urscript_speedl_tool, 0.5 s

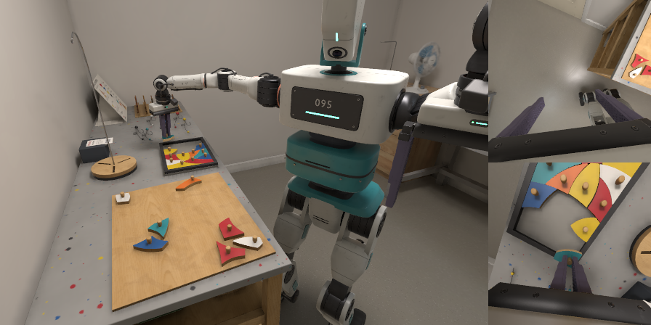R -401 487 1276, -10 99 11, -74 0 -67, 12. L 296 263 328, 0 100 0, -78 0 63, 128. Base. Camera 573, -1 46 89, 100 2 0

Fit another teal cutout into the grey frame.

speedl(in_tool([-0.001, -0.001, 0.011, 0.00, 0.00, 0.00]), a=5) # right
rq_move(255) # right
speedl(in_tool([0.000, 0.000, 0.000, 0.00, 0.00, 0.00]), a=5) # left
rq_move(0) # left
set_base([0.000, 0.000, 0.000])
